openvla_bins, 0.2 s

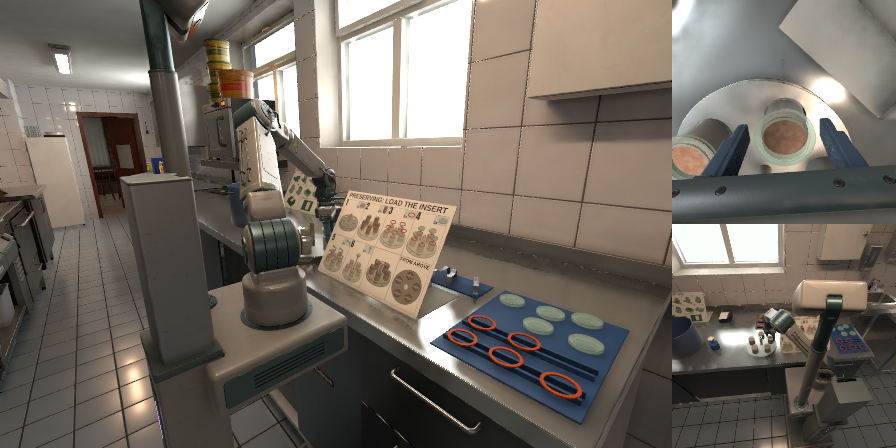R -23 47 1202, 9 97 24, -13 25 -96, 72. Base. Camera 429, -3 -97 -25

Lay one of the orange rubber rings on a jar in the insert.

126 114 122 128 128 128 166 128 128 128
